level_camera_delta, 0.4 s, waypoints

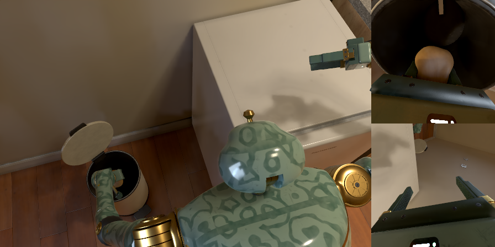R 331 649 505, -92 38 11, -39 -81 -45, 110. L -343 1385 421, -1 95 32, -93 11 -35, 53. Camera 1707, -1 89 45, 100 1 0

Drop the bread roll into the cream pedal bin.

R500500500500500500501 L501500501500500500499
